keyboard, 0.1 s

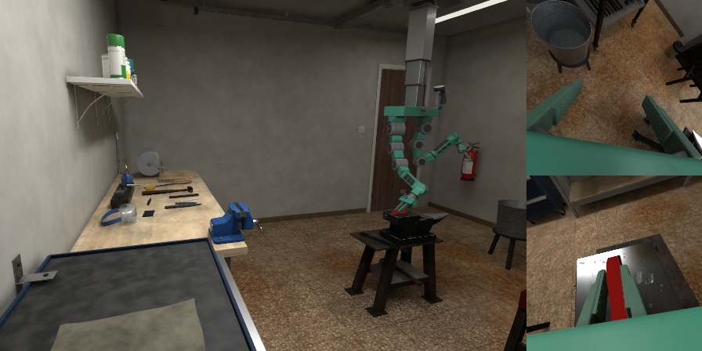R 946 660 2092, -74 63 -23, -31 -2 95, 21. L 1894 381 2809, 41 78 -47, -59 -17 -79, 104. Base. Camera 1372, 0 19 98, 100 -1 0

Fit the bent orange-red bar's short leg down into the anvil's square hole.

R> r1 x21
